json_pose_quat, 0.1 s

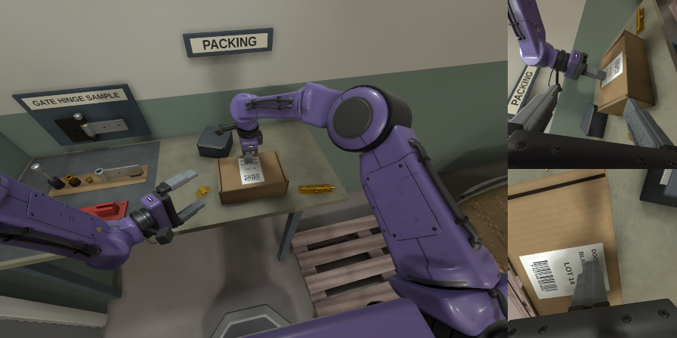R 614 -89 96, 0 0 -100, 100 -1 0, 0. L 453 81 181, 61 -77 -17, -26 1 -97, 94. Base. Camera 125 -15 629, 63 -12 -77, -19 -98 0
{"right": {"position": [0.614, -0.089, 0.096], "rotation": [0.000, 0.712, 0.703, 0.002], "gripper": 0.000}, "left": {"position": [0.453, 0.081, 0.181], "rotation": [0.148, -0.323, 0.693, -0.627], "gripper": 0.094}, "base": [0.000, 0.000, 0.000]}

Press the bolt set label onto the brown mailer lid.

{"right": {"position": [0.590, -0.089, 0.106], "rotation": [-0.001, 0.712, 0.703, 0.002]}, "left": {"rotation": [0.148, -0.322, 0.693, -0.627]}}
